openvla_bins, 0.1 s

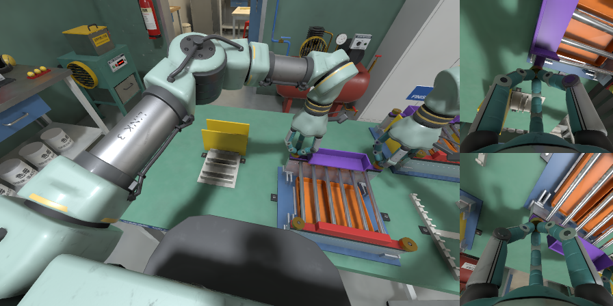R 462 22 506, 1 65 76, -99 -10 10, 7, tips 0 -12 147, 10 4 147, -11 5 147. L 217 -12 538, 1 66 75, 58 61 -54, 6, tips 0 11 146, 10 -6 146, -9 -5 146. Base. Camera 1336, 0 -66 -75

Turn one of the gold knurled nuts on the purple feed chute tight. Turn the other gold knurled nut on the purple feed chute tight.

128 128 128 128 159 162 16 128 128 128 128 128 128 128 128 128 128 128 128 127 158 162 14 128 128 128 128 128 128 129 128 127 128 128 128
